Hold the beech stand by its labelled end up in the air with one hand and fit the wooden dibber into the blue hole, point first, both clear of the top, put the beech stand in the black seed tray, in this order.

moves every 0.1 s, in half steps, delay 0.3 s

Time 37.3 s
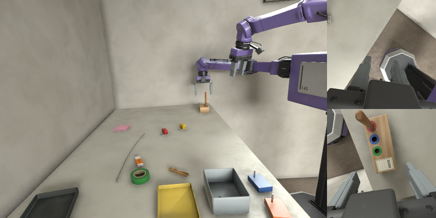C515 R566569581498598483401500513094e650525589 L589527490493595530595497531041e640473403

L505502510503516502500
hold
L502500501
hold
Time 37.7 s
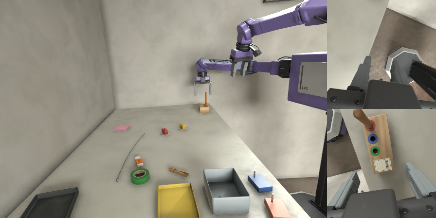C515 R565569581498598483401500511094e650525589 L591528493495594533599500514041e638475403

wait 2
R500518500 L500500500
R499540502
R500566500501500498500
R500580500
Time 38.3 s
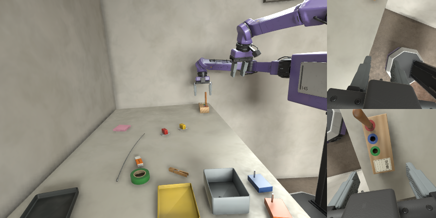C515 R565569581497598483401499512094e650525589 L592528493496594534599500513041e638475402

R500576500
R500562500
R500540500
R502524501
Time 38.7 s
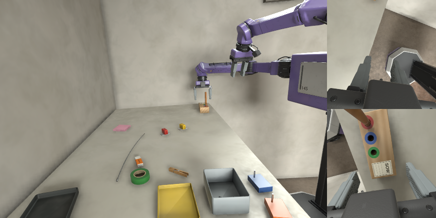C515 R565580581498599483401500511094e650526589 L592528493496594534599500513041e638475402

R500510500
hold
hold
R501500498500500500460
